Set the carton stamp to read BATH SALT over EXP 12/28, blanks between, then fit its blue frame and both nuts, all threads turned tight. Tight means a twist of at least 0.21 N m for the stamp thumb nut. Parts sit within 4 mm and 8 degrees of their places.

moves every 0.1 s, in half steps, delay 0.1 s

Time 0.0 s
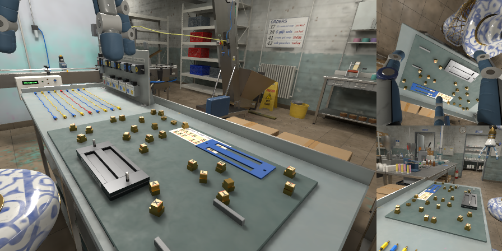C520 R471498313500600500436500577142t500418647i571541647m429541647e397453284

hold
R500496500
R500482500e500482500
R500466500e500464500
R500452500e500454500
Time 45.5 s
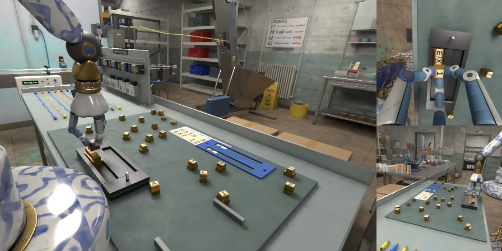C520 R437563377492599508596505528014t500484646i514509646m489507644e410440328

R524504470499508499500e513492496
R511502486e504496499
hold
hold
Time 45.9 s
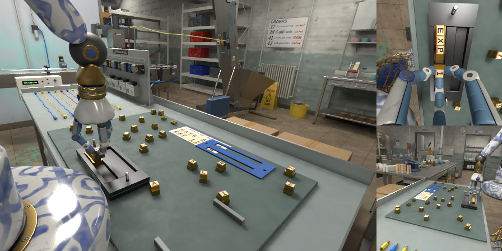C520 R442564371493599508597505524014t500484646i514509646m489507644e412439327

hold
R500506500500498503500
R501514501501498504500i492490495m504497498
R501520501501498504500
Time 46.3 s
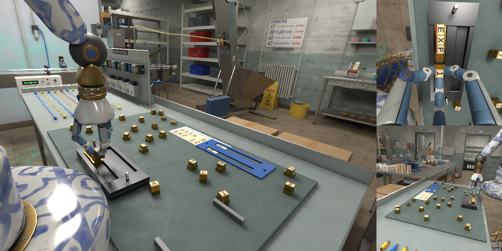C520 R442565371492599508597506524014t500484646i514509646m489506644e413440329

R500524500
R499524499
R500520500
R500516500
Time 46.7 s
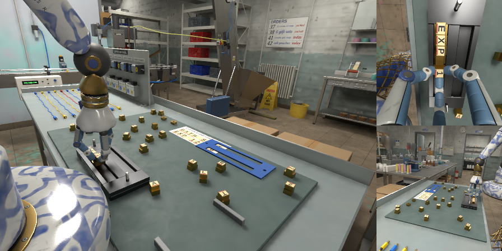C520 R442570371490599508596507525015t500484646i515509646m489506644e414442333

R499512501
R497506503
Rt500506497i493493496m503498498
Rt500502499i498498499m501499500
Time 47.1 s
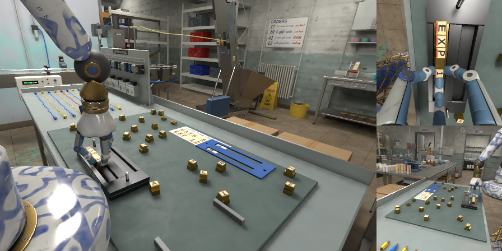C520 R441572372490599508597507525015t500483646i515509646m489506644e414443335

Rt500499500i501500500m500501500
Rt500499500i501501500m499501500
Rt500498500i502501500m498501500
Rt500498500i502501500m498501500
Rt500496500i504501500m497502500
Ri503501500m497502500
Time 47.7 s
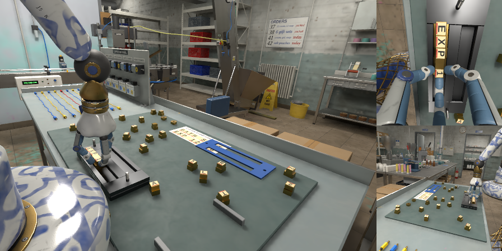C520 R441572372490599508597507525021t500480647i517510646m487508645e414443335

Rm496503501
R501496499m496502502
R501484499m496502502
R503474500
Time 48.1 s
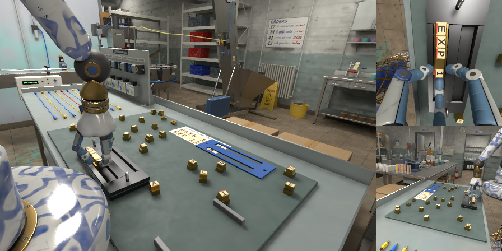C520 R442572372490599508597507525027t500477647i519511646m483510646e414442334

R514474500500506500500
R533482501500512500500e504498499
R561492503499520499500
R588498504497530500500
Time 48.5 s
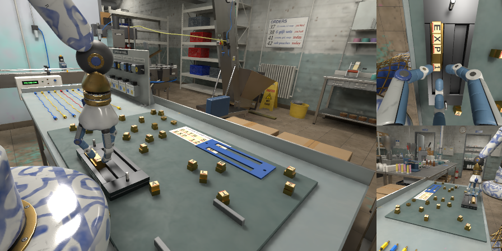C520 R446567372491599509598507520029t500477647i520511646m481511647e415441333

R610500504496538499500
R623500502496542499500e541532553
R627500503497542497500e546536556
R626500505499544499500e553538554
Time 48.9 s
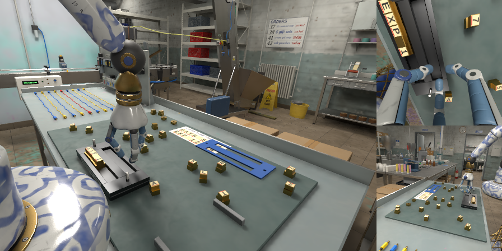C520 R469567373493599508599507492029t500477647i520511646m481511647e424447344

R626500505499544499500e559540551
R629500505497544497500e563544547
R629498505497544497500e567546543
R627498503500544497500e570548537
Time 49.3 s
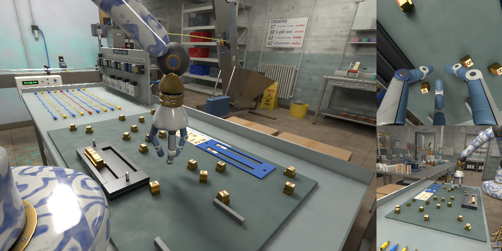C520 R496567374497600508592506461029t500477647i520511646m481511647e438457354

R627500503500544497500
R627500503500542497500
R629500505501544496500
R627498506501544496500
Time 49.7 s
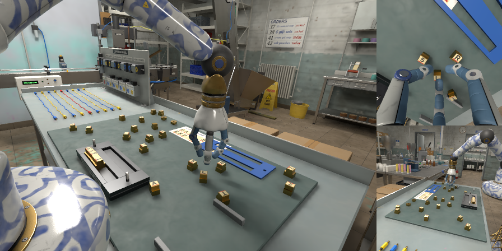C520 R523567375500600507575505435029t500477647i520511646m481511647e455467359

R626500505501544496500e586558506
R626502505503542497500e588562498
R627506506504544496500e595564488
R626506508504544496500e599564476
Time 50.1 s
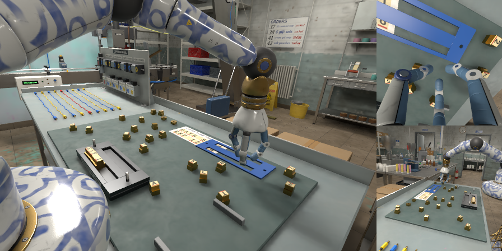C520 R546568376503600506555504416029t500477647i520511646m481511647e469477360

R616508506504540496500e596564467
R599508507504532496500
R569506506503524497500
R544504503503516497500
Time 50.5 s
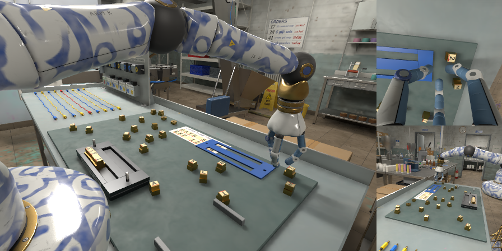C520 R570569377506600506529504404029t500477647i520511646m481511647e489490353

R521500504
hold
hold
R499500501
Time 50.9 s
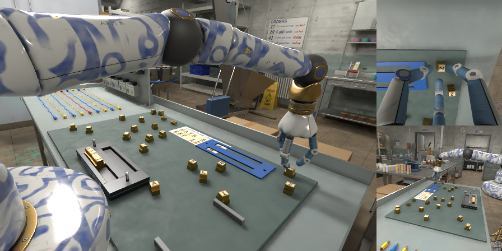C520 R576570377507600506522505403029t500477647i520511646m481511647e495494350

R500502500
R503510497
R507520493500502500500
R506526494
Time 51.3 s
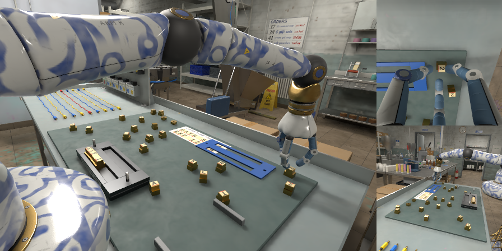C520 R576571377508599507522505403029t500477647i520511646m481511647e495495350

R501526499t500503500i498499500m502499500
R500518500t500505500i496498500m504498500
R500510500t500505500
Rt500505500i496498500m504497500
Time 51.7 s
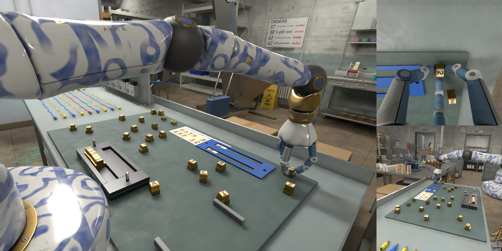C520 R577576377507600507521505402023t500481647i517510647m483510647e496497349

Rt500504500i496497500m504498500
Rt500503498i497497498m503498498
Rt500505497i492495495m506497496
R499498499t500508495i489493493m509495494
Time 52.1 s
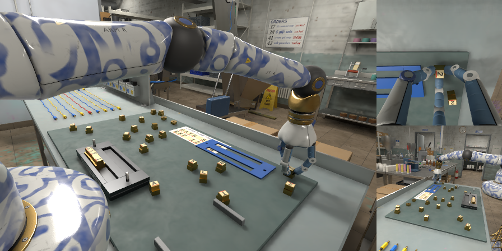C520 R577576377508599507521505402018t500483647i516510647m487508646e496497349

R499482499t500508496m507496496
R497464500t500507497i489492494
R489446500500496500500
R474440498500490500500t500506498i490492495m505497498
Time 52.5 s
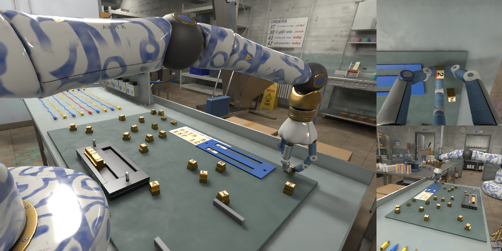C520 R576572377508599507522505402016t500484646i515510646m488507644e494493350

R446456495500480500500t500507497i489491494m506497497e443448531
R416480494499472501500
R391494495496464501500i491492494
R380498492496460501500
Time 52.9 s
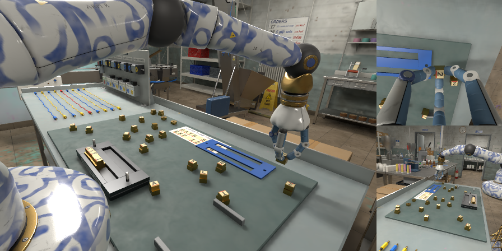C520 R564564376507599508537505407015t500484646i515510646m488507645e479481357

R373498491497456503500e399442522
R371500492497456503500e401442510
R371500492496456501500e405444500
R371500492497456503500e411444492
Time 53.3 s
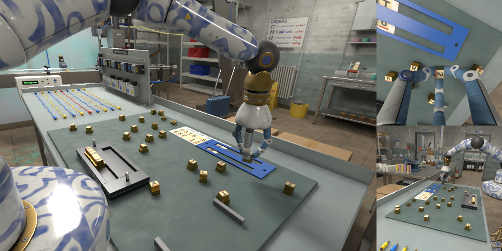C520 R538564374504600508563504422015t500484646i515509646m488507645e458468359

R371500492497456503500e415448485
R374500492497456503500e418448476
R371500492497456503500e419450469
R371500492499456501500e422452463
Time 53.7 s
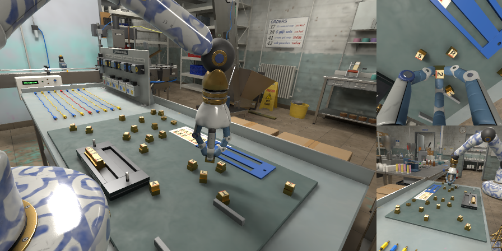C520 R511564372501600508584504446015t500484646i515509646m488507645e441457354

R374500492499456501500i491491495m506498498e427454457
R374500492500456503500e433454452
R373500494500456503500e437458447
R373500494500456503500e441460443
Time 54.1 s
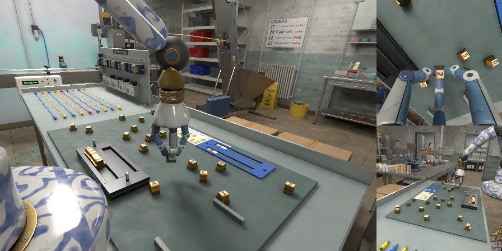C520 R485564370498600508597504475015t500484646i515509646m489507645e426447344

R373500494501456501500e447464440
R375498491501456501500e452466440
R385498492501460501500e461472446
R402500495501466501500e472480454
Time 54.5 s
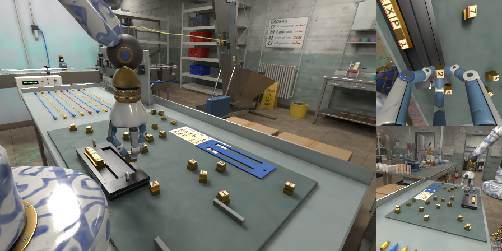C520 R458564369496600508600504506015t500484646i515509646m489507645e415440332

R429500496500476503500e481488468
R458498498500486503500
R480498500
R494500500i491491494m504497498
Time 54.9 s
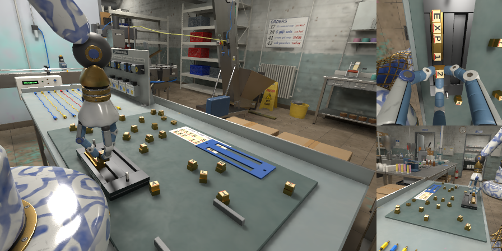C520 R445564368494599508598505521015t500484646i515509646m489507645e413438327

hold
hold
R500508500507500501500
R501516499511502500500
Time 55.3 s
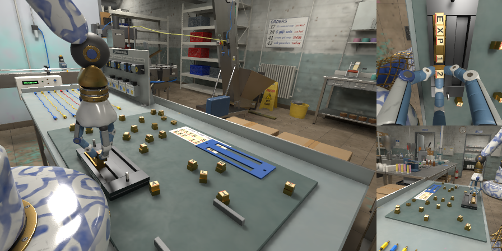C520 R445564368493599508598505521015t500484646i515509646m488507645e414438327

R504520496510504498500
R501522499
R499522499
R500522500
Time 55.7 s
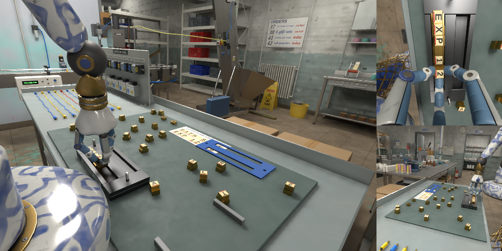C520 R445569368494599514598503520015t500484646i515509646m488507645e416439330

R500516500
R499512501
R499506501
R499504501t500506497i493493495m503499498
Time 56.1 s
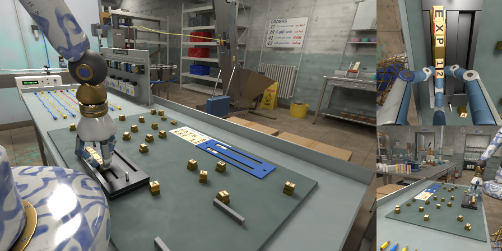C520 R445573368494599514598503520015t500484646i515509646m488507645e416441333

R499500501t500502499i498498499m501500500
Rt500499500i501500500m499500500
Rt500498500i501500500m499500500
R500500500t500498500i501501500m498501500
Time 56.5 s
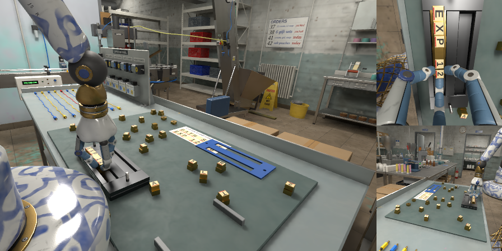C520 R445573368494599514598503520019t500482646i517510646m487507645e416441333

Rt500498500i502501500m497501500
Rt500497500i503502500m496502500
Rt500497500i503501500
R500496500t500497500m496503501
R500482500t500497500m496503501
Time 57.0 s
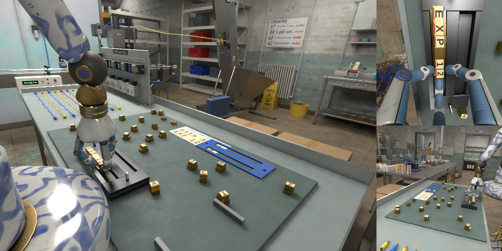C520 R445573368494599514598503520026t500479646i519511646m484509645e416441333

R503464500m496502501
R511442508500504500500e496474455
R527432521500512500500e495478456
R550446540501522499500e496498493
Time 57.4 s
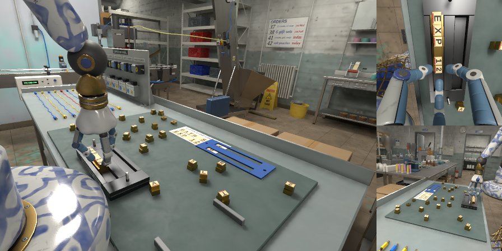C520 R446564369494599514598503518031t500476646i520511646m480511646e416436325

R572468558501530499500i501501500e498520534
R589488572503536500500e504538565
R598496577504542499500e513548576
R603498580504544499500e521554579
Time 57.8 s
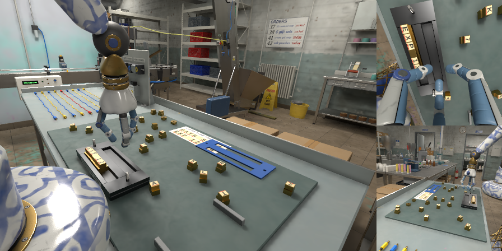C520 R462558382497599516600503495031t500476646i521512646m480511646e417443335

R602500582506542500500e528556577
R603500583508542500500e537558571
R603500583508544500500e542560566
R602500582508544500500e549562561
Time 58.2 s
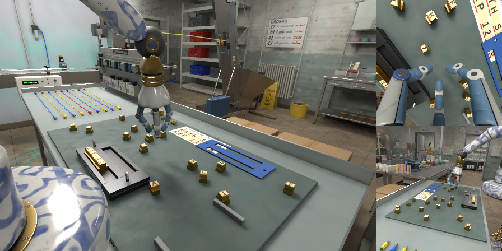C520 R483558399503598519594504465032t500476646i521512646m480511646e424455351

R603500583508542500500e555564556
R603498583511542500500e563564550
R603500583511542500500e570566543
R603500583513542501500e578570537
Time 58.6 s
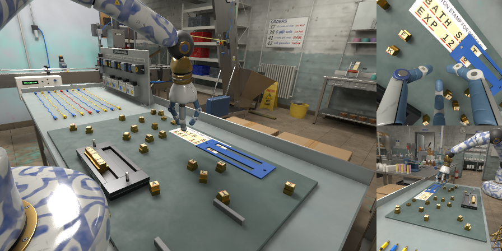C520 R504558416508597522579507439032t500476646i521512646m480511646e437469362

R602500582513542501500e585574530
R592498575513538501500
R580498566511534500500
R557500547510524501500
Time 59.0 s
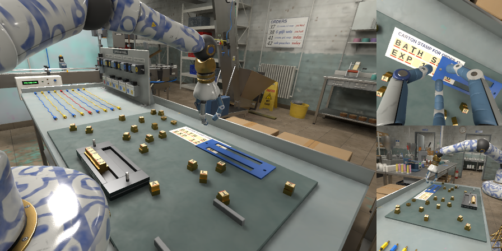C520 R524558432513596524558512420032t500476646i521512646m480511646e455484366

R536500532508514500500
R516498515506506500500
hold
hold
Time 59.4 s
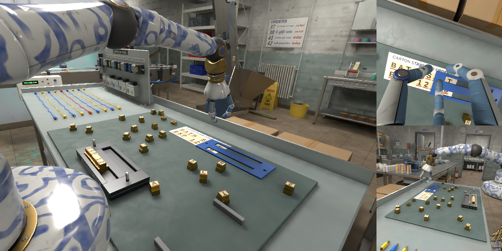C520 R531558437515595526550515415032t500476646i521512646m480511646e462488366

hold
hold
hold
R500498503
hold
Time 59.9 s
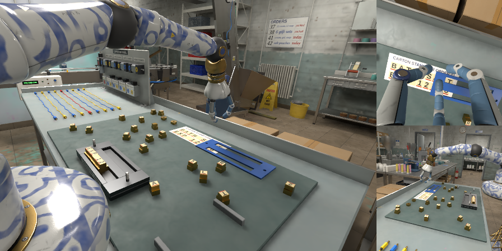C520 R531558437515595527550516415032t500476646i521512646m480511646e462488366

hold
hold
B500501500
B500505500
B499511500
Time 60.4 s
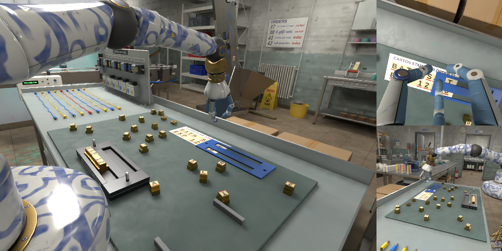C520 R531558438515595527550516415032t500476646i521512646m480511646e461488367

B499518500
B498523500
B498528500
B498533500
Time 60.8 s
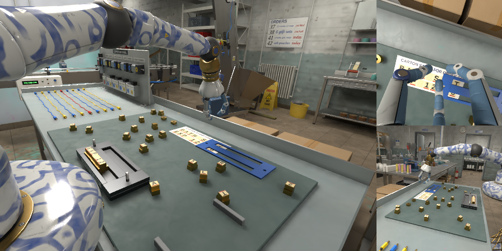C520 R524558444515595527550516415032t500476646i521512646m480511646e455488373

B498538500
B497542500
B496545500
B496548500
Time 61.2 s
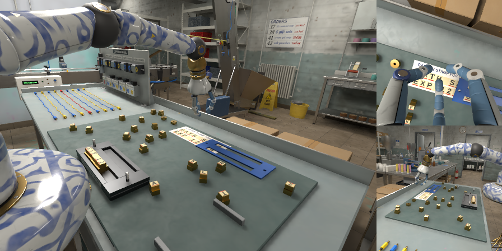C520 R512558457515595527550516415032t500476646i521512646m480511646e443488385

B497550500
B497552501
B496553501
B496553500
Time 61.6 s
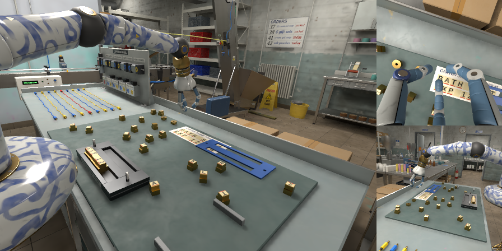C520 R497558472515595527550516415032t500476646i521512646m480511646e428488401

B496552500
B497551500
B497548500
B497546499
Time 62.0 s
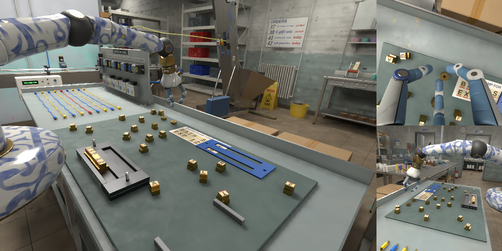C520 R484559489515595526551515415032t500476646i521512646m480511646e413487416

B498544498
B497540501
B497534501
B498528500
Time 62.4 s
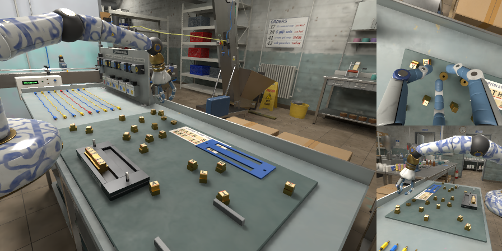C520 R472558499515595527550516415032t500476646i521512646m480511646e400484426

R496496490 B498523501
B499518501
B499512500
B500506500
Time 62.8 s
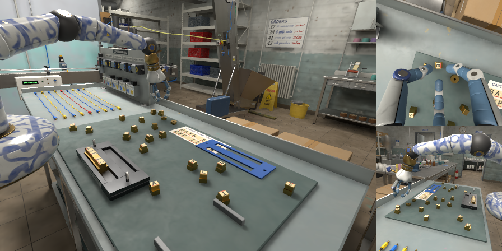C520 R465558506515595526550515415032t500476646i521512646m480511646e392484434

R497500492
hold
R496500496
hold
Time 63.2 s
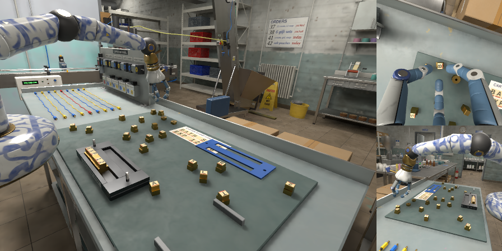C520 R465558506515595527550516415032t500476646i521512646m480511646e391484434

hold
R497500494
R497508494
R497518494
R498534493
R500550492
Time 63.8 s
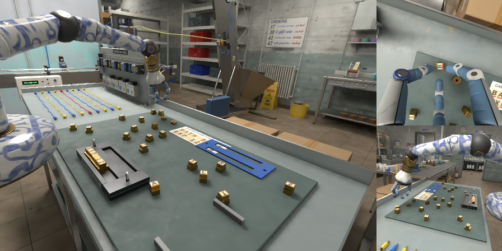C520 R465561506515595526551516415032t500476646i521512646m480511646e391485435

R500562494
R499564496
R497550494
R497534494501500499500t500502500i498499500m502499500
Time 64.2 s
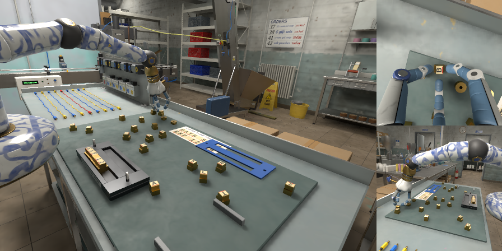C520 R465574505515595526550515415032t500476646i521512646m480511646e393491436

R497518494t500507500i493496500m504498500
R497510497t500509500i492495500
Rt500504500i496497500m504498500
Rt500499500i501500500m504498500
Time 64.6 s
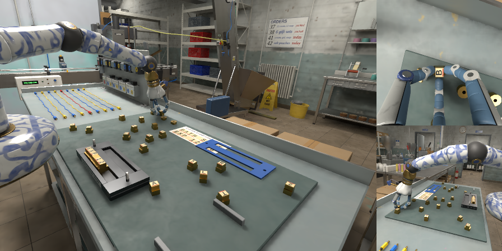C520 R465576506516595527550516415021t500483646i516510647m483510646e393492436

R497500494i501500499m504498500
Rt500502499i496498498m501499499
Rt500506498i492495497m504498497
Rt500510497i488493495m508496496
